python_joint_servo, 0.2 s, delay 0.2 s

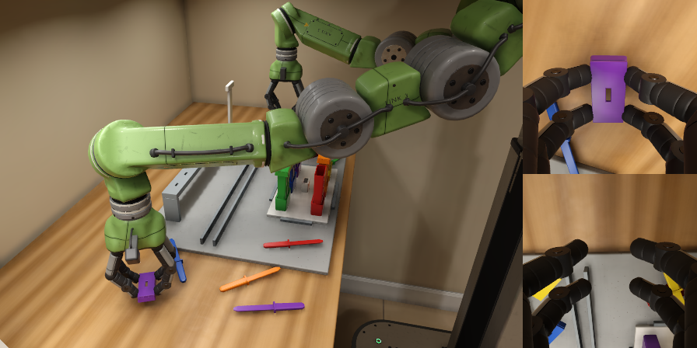R joints 14 -10 73 44 129 137 -65, 509 -302 108, 0 0 -100, -100 0 0, 32, tips 18 -24 147, 18 24 146, -18 24 147, -18 -24 147. L joints 20 36 23 30 145 109 -31, 619 396 37, 0 0 -100, 91 42 0, 22, tips 18 17 146, 18 -20 146, -18 -20 146, -18 18 146. Torso joints 789. Base. Camera 297 865 549, 21 -85 -49, -97 -24 0
right.servo_j([0.244, -0.180, 1.278, 0.774, 2.243, 2.386, -1.143])
right.gripper.move(0.032)
right.move_thumb(0.018, -0.024, 0.147)
right.move_index(0.018, 0.024, 0.146)
right.move_middle(-0.018, 0.024, 0.147)
right.move_ring(-0.018, -0.024, 0.147)
left.servo_j([0.352, 0.635, 0.408, 0.532, 2.528, 1.904, -0.536])
left.gripper.move(0.022)
left.move_thumb(0.018, 0.017, 0.146)
left.move_index(0.018, -0.020, 0.146)
left.move_middle(-0.018, -0.020, 0.146)
left.move_ring(-0.018, 0.018, 0.146)
torso.move(0.789)
base.move(0.000, 0.000, 0.000)

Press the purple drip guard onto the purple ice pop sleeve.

right.servo_j([0.243, -0.178, 1.275, 0.773, 2.244, 2.384, -1.141])
right.gripper.move(0.033)
right.move_index(0.018, 0.024, 0.147)
left.servo_j([0.191, 0.267, 0.775, 0.740, 2.349, 2.225, -0.642])
left.gripper.move(0.007)
left.move_thumb(0.018, -0.004, 0.136)
left.move_index(0.018, 0.012, 0.130)
left.move_middle(-0.018, 0.012, 0.130)
left.move_ring(-0.018, -0.013, 0.130)
base.move(0.000, 0.000, -0.001)
